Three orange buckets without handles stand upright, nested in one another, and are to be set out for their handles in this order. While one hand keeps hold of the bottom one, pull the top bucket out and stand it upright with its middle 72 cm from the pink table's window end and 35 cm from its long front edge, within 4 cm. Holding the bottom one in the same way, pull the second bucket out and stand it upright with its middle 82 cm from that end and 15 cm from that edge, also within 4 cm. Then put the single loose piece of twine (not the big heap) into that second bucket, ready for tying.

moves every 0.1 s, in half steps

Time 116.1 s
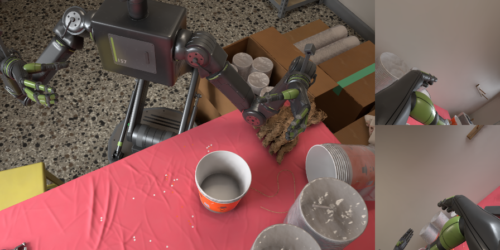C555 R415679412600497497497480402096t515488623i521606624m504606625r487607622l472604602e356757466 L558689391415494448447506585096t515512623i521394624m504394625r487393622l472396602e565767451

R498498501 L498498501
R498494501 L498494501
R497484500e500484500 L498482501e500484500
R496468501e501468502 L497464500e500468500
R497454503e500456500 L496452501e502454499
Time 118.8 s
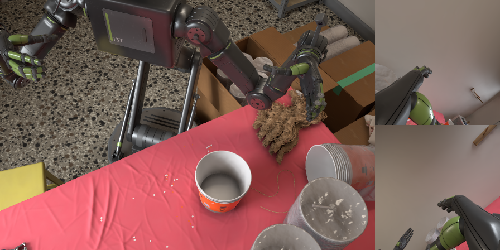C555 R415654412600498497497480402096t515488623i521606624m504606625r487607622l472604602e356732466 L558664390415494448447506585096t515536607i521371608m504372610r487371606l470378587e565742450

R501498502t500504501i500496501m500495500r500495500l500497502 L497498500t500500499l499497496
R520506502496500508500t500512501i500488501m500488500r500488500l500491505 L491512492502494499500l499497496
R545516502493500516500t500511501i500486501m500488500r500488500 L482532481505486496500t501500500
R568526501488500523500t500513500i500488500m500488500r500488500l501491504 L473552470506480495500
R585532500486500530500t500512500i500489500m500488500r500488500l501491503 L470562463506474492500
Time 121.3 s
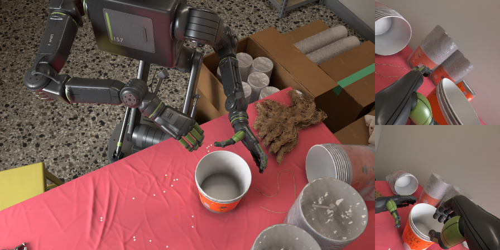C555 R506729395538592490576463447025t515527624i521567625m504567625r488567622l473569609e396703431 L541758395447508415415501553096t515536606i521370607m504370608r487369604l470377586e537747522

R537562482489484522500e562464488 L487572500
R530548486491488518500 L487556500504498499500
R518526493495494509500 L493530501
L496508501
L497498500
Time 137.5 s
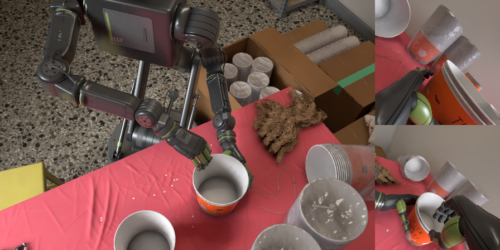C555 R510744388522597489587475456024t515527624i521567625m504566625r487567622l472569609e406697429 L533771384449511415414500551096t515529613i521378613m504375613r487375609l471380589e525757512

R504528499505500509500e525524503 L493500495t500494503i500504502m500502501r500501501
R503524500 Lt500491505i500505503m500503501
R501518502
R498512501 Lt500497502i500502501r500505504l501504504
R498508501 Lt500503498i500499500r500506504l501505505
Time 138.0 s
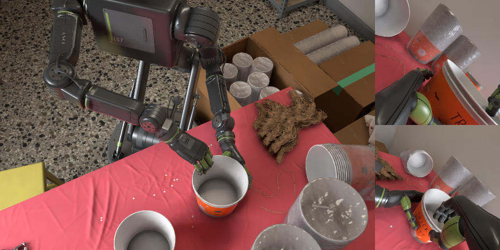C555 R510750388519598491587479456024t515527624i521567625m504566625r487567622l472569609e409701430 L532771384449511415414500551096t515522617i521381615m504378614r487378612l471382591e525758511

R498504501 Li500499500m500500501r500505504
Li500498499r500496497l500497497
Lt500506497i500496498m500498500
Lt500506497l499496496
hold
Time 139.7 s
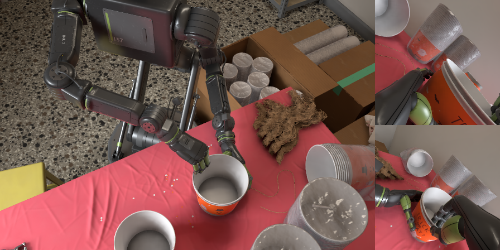C555 R510751388519598491587479456002t515536624i522554626m504552625r487552622l472553610e409702430 L532771384449511415414500551096t515530612i521377613m504376614r487376610l471380589e525758511

Rt501505498i499496498m500499499r500495500l500497500
Rt501513495i499493496m500498498
Rt502519492i499489495m500496497r501496498
Rt501514495i499491497m500498499r501496498
Rt500511496i499493497
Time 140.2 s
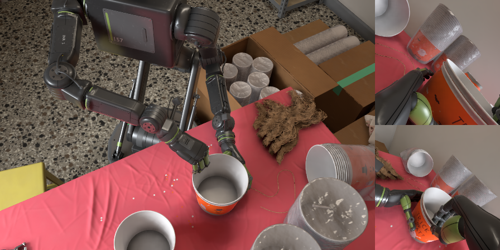C555 R510751388519598491587479456000t516538624i521552625m504550624r487549622l472550610e409702430 L532771384449511415414500551096t515530612i521377613m504376614r487376610l471380589e525758511

Ri499493498r501497499
Rm500499500
hold
Lt500498501i500504503m500503502r500503502
Lt500495503i500507505m500505504r500505504l501507507
Li500507505m500505504r500505504
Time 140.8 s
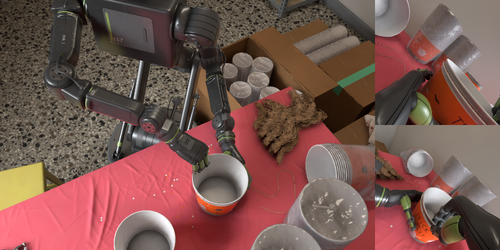C555 R510751388519598491587479456000t516538624i521552625m504550624r487549622l472550610e409702430 L532771384449511415414500551096t515527614i521381617m504380617r487379613l471383592e525758511

Li500505503m500505504r500505504l501503503
Lt500498501i500502500m500504502r500504503l501502502
Lt500503498i500504502m500501500r500508505l500505504
Lm500499499
Ll500504503
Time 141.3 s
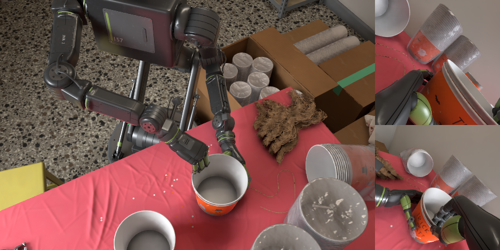C555 R510751388519598491587479456000t516538624i521552625m504550624r487549622l472550610e409702430 L532771384449511415414500551096t515528614i521383618m504382619r487388619l472390599e525758511

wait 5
R498498501 L498498501
Rt499511496i500494497
hold
hold
R498488501497500497500
R497478503498500494500
R496466501496500493500 L497498500t500499500m500501500l500501500
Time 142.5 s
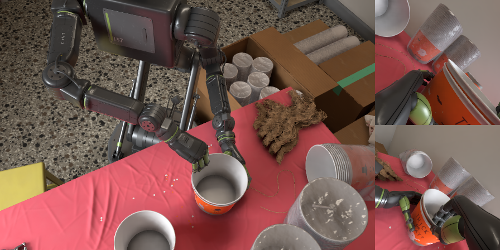C555 R510749388521597489587476456000t515538623i521552625m504550624r488548622l472550610e408701430 L532771384449511415414500551096t515529613i521385619m504382618r488389619l472391599e525758511

R496456501494500489500 Lr500495497l500496497
R496442501494500489500 Li500501500r500501500l500501500
R496430501495500491500 L499496498t501500501i500501501m500501501r500502501
R498418501496500493500 Lt501501500i500502501r500504502l500503502
R497416503496500493500e487450497 Lm500501501l500501501
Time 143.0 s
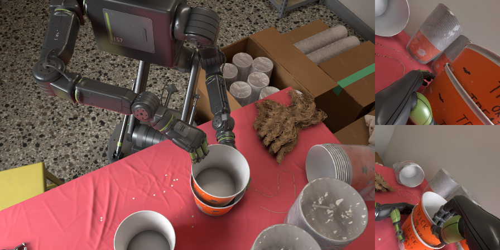C555 R510734387529595485584468457000t515539623i521552625m504550624r488548622l472550610e403695429 L532771383449511415414500551096t515526615i521386620m504383619r488389619l472392599e524758511

R497412503497500490500e489440499 Lt500499500i500499499m500501501r500495497l500495497
R497416503497500490500e490448500 L497498500i500501501r500501501l500501501
R496428501496500493500e490452503 Li500499499r500495497l500496497
R496444501e494450505
R498468501499498498500e498466504
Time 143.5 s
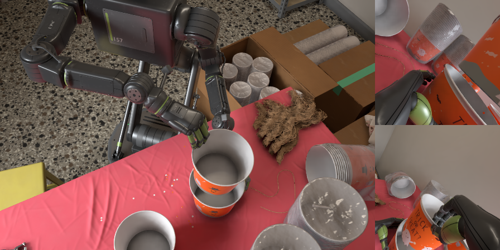C555 R510712388536592482582460459000t515539623i521552625m504550624r488549622l472550610e400680430 L532771383449511415414500551096t515526615i521387620m504384620r487386617l472389597e524758510

R498490501e503492500
Lt500498502i500499500
Rt498510497m500498499r500497498l500499500 Lt500496503i500498499
Lt500499500
Lt500499500i500501500
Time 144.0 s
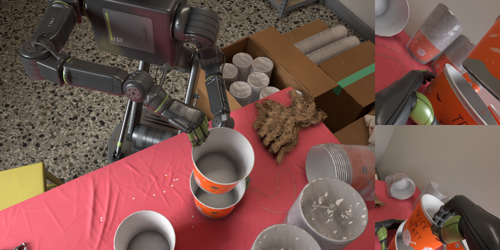C555 R510711388536592482582460459000t515539623i521553625m504549624r487548621l472549610e400679430 L532771383449511415414500551096t515523617i521385618m504384620r487384616l472387596e524758510

hold
R485500504497502497500 Li500500501
R459502507495504497500 Lt500498501i500498499
R429506511489504496500 Lt500499500i500499499
R406508515486504496500 Lt500499501i501500500
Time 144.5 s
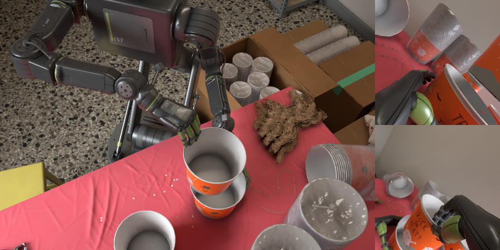C555 R502711389537590477580456459000t515539623i521553625m504549624r487548621l472549610e391680431 L532771383449511415414500551096t515522617i521385618m504384620r487384616l472387596e524758510

R397514517486506493500 L497498500i500501501
R399518516486508493500t498511496i499492498
R402528516488510495500t499513495i499491497m500498498r501497499
R406538515491510495500t499515494i499490496m500497498
R416554514495508497500
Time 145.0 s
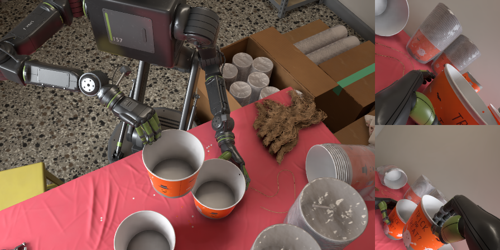C555 R475718392540584463574447459000t515539623i521552625m504549624r487548622l472549610e365693441 L532771383449511415414500551096t515522618i521386619m504384620r487384616l472387596e524758510

R429568517500506497500t499513496i500491497
R442580521503504497500t498510496i500492497m501498499 L497498500
R451588522507502499500t498509497
R458584521510498500500i499492497
R465580521510496500500i499493498m500498500
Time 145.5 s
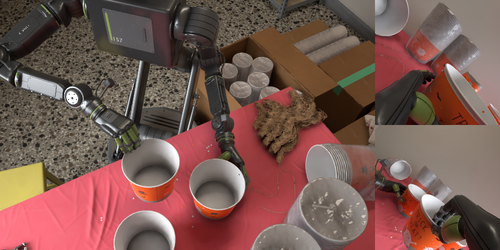C555 R459740397540585466572448455000t515539624i521552625m505549624r487548622l472549610e352708454 L531771383449511415414500551096t515522618i521386619m504384620r487384616l472387596e524759510

R474564516507496499500
R486546509 L499498498
R495530504
R500520503
R501510502
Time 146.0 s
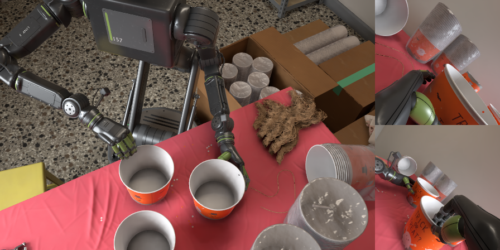C555 R455753400541586469573449455000t515539624i521552626m505549625r487548622l472549610e351713458 L531771383449511415414500551096t515522618i521386619m504384620r487384616l472387596e523759510

hold
R500498500
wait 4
R500500500
hold
hold
R500498500
hold
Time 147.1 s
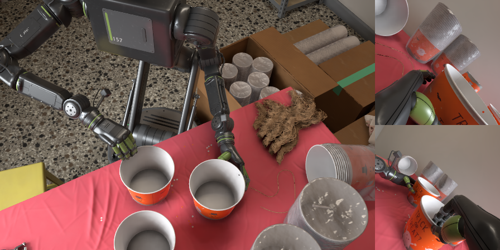C555 R456754400541586469573449455000t515539624i521552626m505549625r487548622l472549610e351714458 L531771383449511415414500551096t515522618i521386619m504384620r487384616l472387596e523759510

hold
hold
hold
Rt499509497i500494497m500499499r500498499 Lt500501499i500495496m500495496r500495497l500495496
Rt500503499i500498499r500499500 Lt502509494i500490492m500490492r500490492l499492493
Rt500499500i500501500m500501500r500501500l500501500 Lt500509495m500491493r500493494l499493493
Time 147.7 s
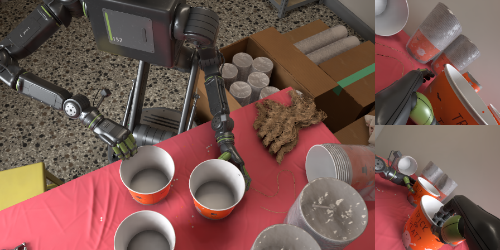C555 R456754400541586469573449455000t515538624i521553626m504549624r487548622l472549610e351714458 L531771383449511415414500551096t516527615i521379614m504378615r487378611l471382591e523759510

Rt500497500i500503500m500503500r500503500l500503500 Lt498506496r500495496l499496495
Rt499495500i500505500m500505500r500505500l500505500 Lt499502497
Rt500484500i500518499m500514500r500520500l499522501 Li500499500r500498499
Rt500485500i500516499m500511500r500519501l500519500 Lt501501499
Rt500491501i500510500m500513501r501513500
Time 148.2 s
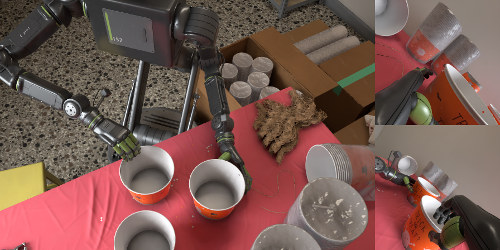C555 R456754400541586469573449455028t515523624i521569625m504562624r487567622l472568610e351714458 L531771383449511415414500551096t515531611i521375611m504375612r487374609l471381591e523759510

Rt500499500i500502500m500508501r501505499l501505499
Rt500502500
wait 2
L500498503
L506496511
L513496523
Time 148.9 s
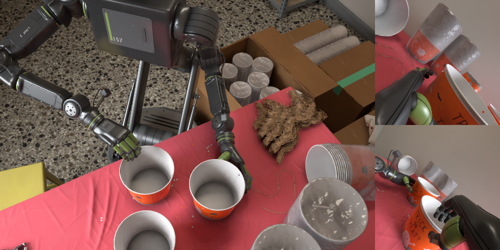C555 R456754400541586469573449455030t515524624i521569625m504569625r488570621l472571610e351714458 L532770383449511415414500551096t515532611i521375612m504375612r487374609l471381591e524758511

R498490501 L520496538
R497482503 L527492545
R497472503 L527486545500500500500
R494466502 L523482541503500497500
R482462500500504500500 L517468530512500493500
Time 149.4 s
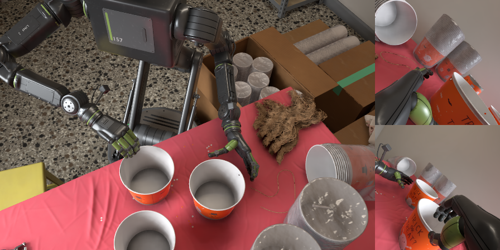C555 R455748400541586469573449455030t515524624i521569625m504569625r488570621l472571610e350710458 L538768394449512415414500551096t515532611i521375612m504375612r487374609l471381591e534749521

R470460498499508498500 L513454523520500489500
R458456496497512497500 L508446519524502485500e416516502
R449454495497514497500 L507448518526502484500e454510494
R455460496497512500500 L510454515523500487500e488506495
R468470495498510501500 L509464511517498489500e512502498
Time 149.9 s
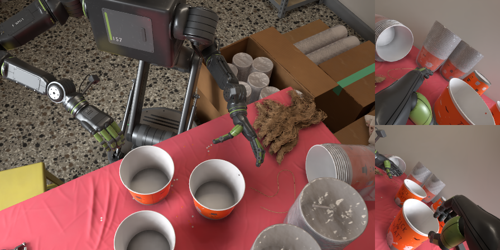C555 R444737399539585463567447448030t515524624i521569625m504569625r488570621l472571610e343705465 L541756400452536420414500552096t515532611i521375612m504375612r487374609l471381591e519752522

R483480496 L505480506511500494500e516498500
Le508498501
R497500500 L500498500500500500500
hold
hold
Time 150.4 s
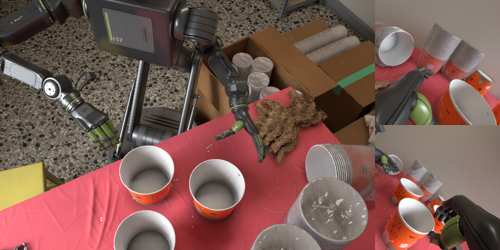C555 R442735399538584462566447447030t515524624i521569625m504569625r488570621l472571610e341703466 L542754401453541422414500551096t515532611i521375612m504375612r487374609l471381591e521752522

L499500498t500499501i499502502m500506502r500501501
Lt501494505i497508506m500530505r500519507l500503503
Lt502488509i496514510m501567489r500560501l501531515
Lt499483510i496514509m502569470r502577475l506568503
Lt501486507i497513507m502547463r503561451l507573472
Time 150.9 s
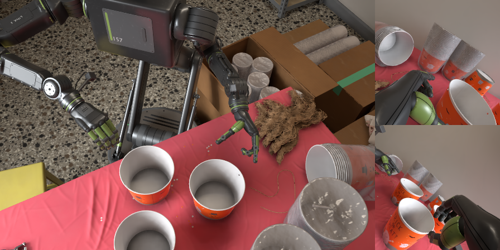C555 R442735399538585462566447447030t515524624i521569625m504569625r488570621l472571610e341703466 L542754401453541422414500551094t516521620i517387621m505438604r487433609l473416606e520752522

Lt499491503i498508503m502518472l506546457
Ll502513466
Lt499499500m500502494l501501489
Lm500501497r500500498l500500495
Ll501500498
hold
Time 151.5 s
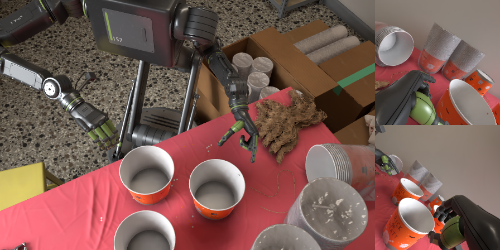C555 R442735399538584462566447447030t515524624i521569625m504569625r488570621l472571610e341703466 L542754401453541422414500551072t515512623i515395624m506457574r490460566l479461561e520752522

Ll500499499
hold
L504500499503500497500t500486502i500514502
L519506495509502492500t500483500i500518498e537498495
L534514488515502487500t500484497i500515496e565496488
L546520483523502481500t500489490i501513484e572498477
